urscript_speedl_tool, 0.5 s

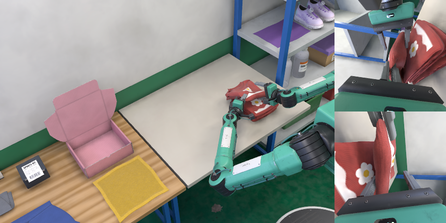R 374 1342 1535, -54 34 77, -20 -94 27, 76. L 289 1327 1473, 49 1 87, -1 100 -1, 7. Base. Camera 2243, -6 69 73, 100 9 0

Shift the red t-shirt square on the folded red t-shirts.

speedl(in_tool([-0.003, 0.017, 0.003, 0.01, 0.00, 0.00]), a=5) # right
rq_move(99) # right
speedl(in_tool([0.000, 0.010, 0.000, -0.06, 0.00, 0.00]), a=5) # left
rq_move(241) # left
set_base([0.000, 0.000, 0.000])
